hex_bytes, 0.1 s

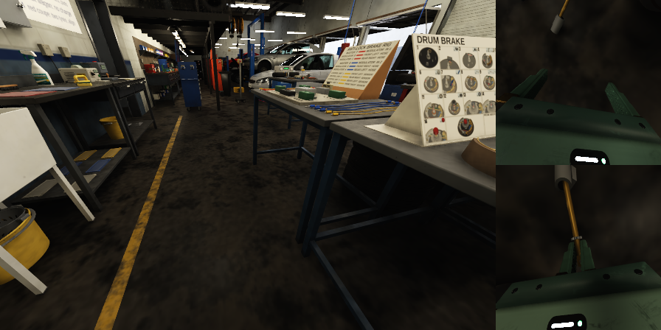R 290 966 -124, 12 97 23, 97 -16 19, 9. L 33 879 46, 52 84 -14, -70 33 -63, 110. Base. Head 14 31. Camera 1048, 0 51 86, 100 0 0

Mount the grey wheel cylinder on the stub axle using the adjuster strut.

82580180C800800800FFF800800800800800800000800800800800800
